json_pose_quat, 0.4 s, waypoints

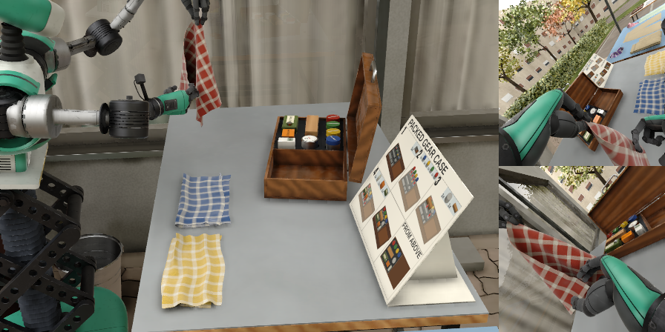R 504 185 1028, 29 96 -3, 96 -29 1, 36, tips 15 21 124, 24 73 125, 6 72 125, -10 40 66, -21 39 60. L 572 206 1234, 17 -25 -95, -56 77 -30, 0, tips 12 -41 125, 24 -47 125, 6 -51 126, -10 -43 56, -22 -42 51. Base. Camera 368 -1677 1702, 16 87 -46, 98 -20 -3
{"right": {"position": [0.504, 0.185, 1.028], "rotation": [0.414, -0.574, -0.430, -0.560], "gripper": 0.036, "thumb": [0.015, 0.021, 0.124], "index": [0.024, 0.073, 0.125], "middle": [0.006, 0.072, 0.125], "ring": [-0.010, 0.040, 0.066], "little": [-0.021, 0.039, 0.060]}, "left": {"position": [0.572, 0.206, 1.234], "rotation": [0.045, -0.307, 0.939, -0.146], "gripper": 0.000, "thumb": [0.012, -0.041, 0.125], "index": [0.024, -0.047, 0.125], "middle": [0.006, -0.051, 0.126], "ring": [-0.010, -0.043, 0.056], "little": [-0.022, -0.042, 0.051]}, "base": [0.000, 0.000, 0.000]}

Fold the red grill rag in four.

{"right": {"position": [0.506, 0.197, 1.022], "middle": [0.006, 0.073, 0.125], "little": [-0.021, 0.040, 0.059]}, "left": {"position": [0.572, 0.206, 1.233], "rotation": [0.046, -0.313, 0.938, -0.145], "thumb": [0.016, -0.058, 0.119], "index": [0.021, -0.041, 0.122], "middle": [0.005, -0.043, 0.122]}}
